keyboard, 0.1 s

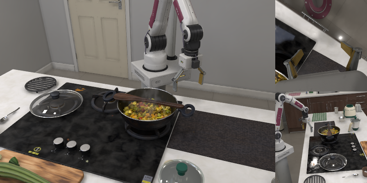R 241 613 1085, 0 100 0, 91 0 42, 144. Camera 690, -1 50 86, 100 2 0

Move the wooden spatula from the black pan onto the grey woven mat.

-
